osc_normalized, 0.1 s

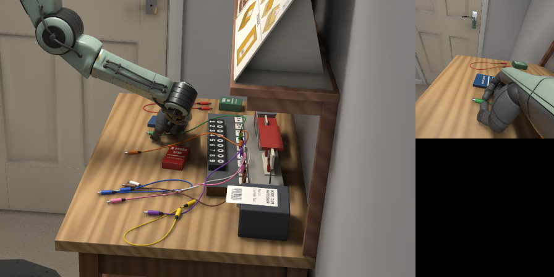R 501 70 0, -38 26 -89, 46 89 6, 0, tips 23 42 129, 25 65 132, 8 52 85, -14 49 75. Camera 402 -1720 866, 12 89 -44, 99 -11 5

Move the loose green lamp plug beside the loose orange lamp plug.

[-0.002, 0.000, 0.006, 0.000, 0.000, 0.000, 1.00, 0.000, 0.000, 0.000, 0.000, 0.000, 0.000, 0.000, 0.001, -0.007, 0.000, 0.003, -0.011]
